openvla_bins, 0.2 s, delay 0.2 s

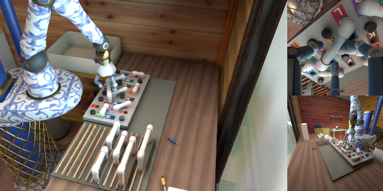R -175 -49 1305, 5 74 68, 98 -16 9, 54, tips 0 -35 147, 30 17 147, -30 17 147. Base. Camera 920, 1 -76 -65

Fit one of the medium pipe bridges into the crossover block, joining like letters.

133 139 97 128 137 137 109 128 128 128 128 128 128 128 128 128 128 128 128
